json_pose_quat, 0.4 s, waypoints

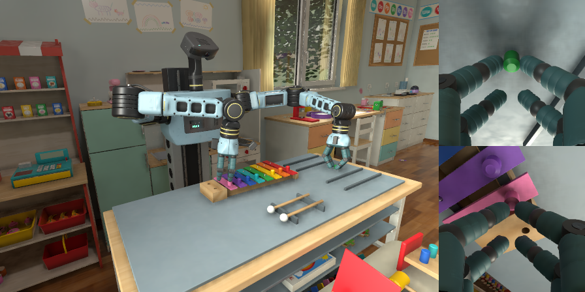R 436 -96 81, -7 -12 -99, 87 -50 0, 3, tips 18 -9 131, 19 10 131, -19 11 131, -19 -11 131. L 502 398 30, 4 -13 -99, 96 27 0, 12, tips 19 14 131, 19 -15 131, -19 -13 131, -19 14 131. Base. Camera 1058 -470 390, -83 48 -27, 51 86 -4
{"right": {"position": [0.436, -0.096, 0.081], "rotation": [0.033, 0.863, 0.500, -0.059], "gripper": 0.003, "thumb": [0.018, -0.009, 0.131], "index": [0.019, 0.010, 0.131], "middle": [-0.019, 0.011, 0.131], "ring": [-0.019, -0.011, 0.131]}, "left": {"position": [0.502, 0.398, 0.030], "rotation": [0.055, 0.602, 0.796, -0.042], "gripper": 0.012, "thumb": [0.019, 0.014, 0.131], "index": [0.019, -0.015, 0.131], "middle": [-0.019, -0.013, 0.131], "ring": [-0.019, 0.014, 0.131]}, "base": [0.000, 0.000, 0.000]}

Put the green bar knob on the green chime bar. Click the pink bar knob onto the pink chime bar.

{"right": {"position": [0.435, -0.096, 0.064], "rotation": [0.033, 0.864, 0.500, -0.059], "gripper": 0.000, "thumb": [0.019, -0.006, 0.131], "index": [0.019, 0.007, 0.131], "middle": [-0.019, 0.005, 0.131], "ring": [-0.019, -0.005, 0.131]}, "left": {"position": [0.501, 0.398, 0.049], "rotation": [0.055, 0.601, 0.796, -0.042], "gripper": 0.000, "thumb": [0.019, 0.007, 0.129], "index": [0.019, -0.004, 0.127], "middle": [-0.019, -0.004, 0.127], "ring": [-0.019, 0.005, 0.127]}}
